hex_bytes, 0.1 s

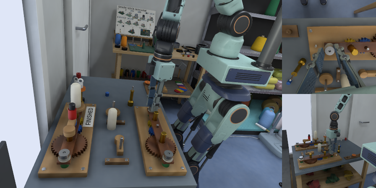R 101 370 650, -1 100 0, 38 0 -93, 30. Base. Camera 447, 7 46 89, 99 -15 0

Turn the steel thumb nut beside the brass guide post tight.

800800800800800800E7C800800800
